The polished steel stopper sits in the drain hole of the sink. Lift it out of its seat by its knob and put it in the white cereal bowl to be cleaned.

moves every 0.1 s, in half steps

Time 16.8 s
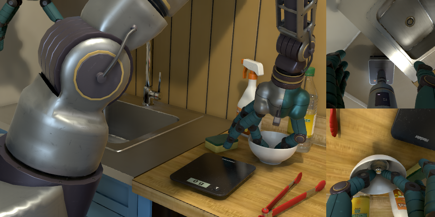C517 R589616545500595533406489532015t500471731i537625732m500514734r463625732e551448454 L398552590500600500599500511202t500620732i537383734m500383734r463383734e369437485

Rt500497500
Rt500497500
hold
R499494497t500498500
R499482497
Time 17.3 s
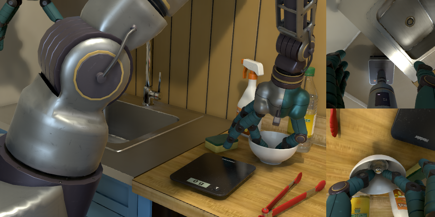C517 R589616545500595533406489532020t500468731i537625732m500517734r463625732e551448454 L398552590500600500599500511202t500620732i537383734m500383734r463383734e369437485

R499466497t500495500i500507497m500504500r500507497
R498446499t500490501i500522488m500516500r500522488
R496430495t500492501i500526484m500516500r500526484
R491416488t500496501i500525483r500525483
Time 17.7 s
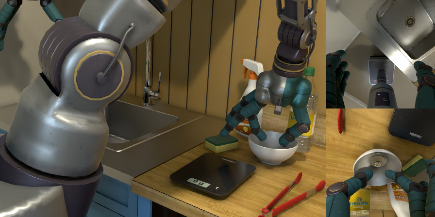C517 R589606545500594533406489532040t500460731i537643722m500529734r463643722e546443450 L398552590500600500599500511202t500620732i537383734m500383734r463383734e369437485

R485412478t500500501i500518487r500518487
R477414467t500502500i500512491r500512491
R471424457t500504500i500507494r500507494
R469438456
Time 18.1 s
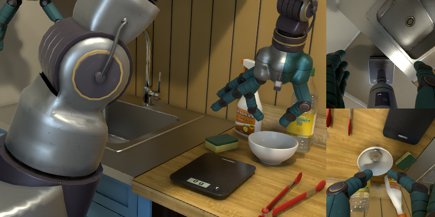C517 R586591539501594533406489533044t500460732i537661709m500533734r463661709e535431441 L398552590500600500599500511202t500620732i537383734m500383734r463383734e369437485

R472454460m500501500
R480470471i500501499r500501499
R485480481
R492490489
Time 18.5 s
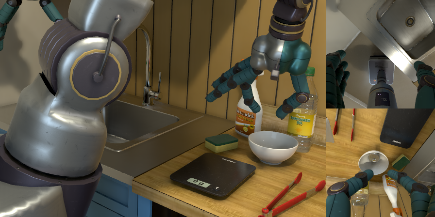C517 R581582532501594533406489533042t500463732i537664707m500534734r463664707e527426436 L398552590500600500599500511202t500620732i537383734m500383734r463383734e370437485

hold
hold
hold
R496494498
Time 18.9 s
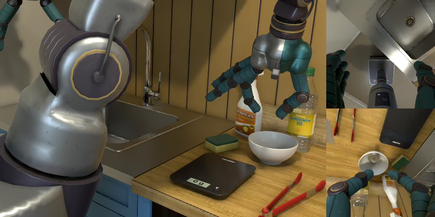C517 R581582531500594533406489532042t500463732i537664707m500534734r463664707e527426436 L398552590500600500599500511202t500620732i537383734m500383734r463383734e370437485

hold
hold
R497496496
hold
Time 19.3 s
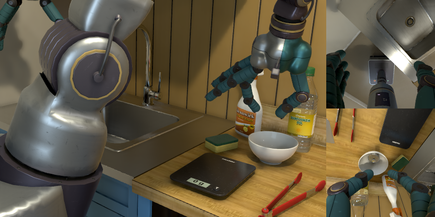C517 R581581532500594533406489532042t500463732i537664707m500534734r463664707e527426436 L398552590500600500599500511202t500620732i537383734m500383734r463383734e369437485

hold
hold
hold
hold
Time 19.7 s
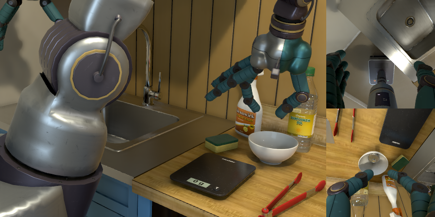C517 R581581531500594533406489532042t500463732i537664707m500534734r463664707e527426436 L398552590500600500599500511202t500620732i537383734m500383734r463383734e369437485

done
